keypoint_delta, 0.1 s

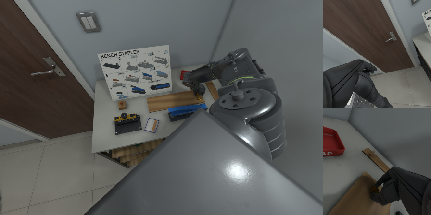R 248 700 542, 0 100 -1, 98 0 22, 4, tips 12 28 104, 13 53 105, 5 37 57, -8 34 51, -17 33 46. L -527 273 0, 0 100 0, 68 0 -73, 81, tips 13 10 103, 18 -89 104, 3 -90 105, -11 -90 102, -24 -88 86. Base. Camera 721, 0 85 52, 100 0 0

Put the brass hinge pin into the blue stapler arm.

R500499500505500501496500499t501508498i502493497m500500498r500500498l500500498 L500500500 B500500500
